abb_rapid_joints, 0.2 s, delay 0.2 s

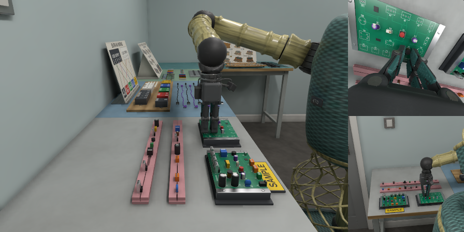R joints 110 26 76 117 104 77 -88, 581 52 44, 0 0 -100, 7 100 0, 16. Torso joints 450. Camera 730 772 327, -5 -95 -32, -100 5 -1
MoveAbsJ [109.9,25.8,75.5,117.4,103.7,77.2,-88.4], vmax, fine, tool0;
g_MoveTo 15.7;
Set_torso [450.2];

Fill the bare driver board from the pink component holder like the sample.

MoveAbsJ [110.6,25.9,76.1,117.2,104.6,77.8,-88.7], vmax, fine, tool0;
